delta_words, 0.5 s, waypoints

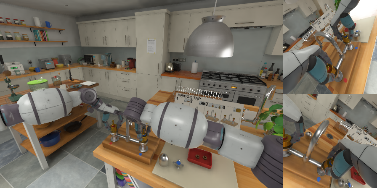R 9 471 557, -1 100 1, 45 0 90, 32, tips 22 32 153, 31 83 154, 6 84 154. L -170 472 634, 1 100 0, -89 1 -46, 32, tips 22 -32 153, 30 -84 154, 6 -84 154. Base. Head 23 22. Camera 618, 0 38 93, 100 0 0

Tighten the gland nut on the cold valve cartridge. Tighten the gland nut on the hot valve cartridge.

R right 2 up 4 away 1 cw 7 tipright 1 close 14t501523494i499485496m500492498 L left 2 up 4 cw 7 close 15t501477494i500515496m500509497 B500500500 E499500
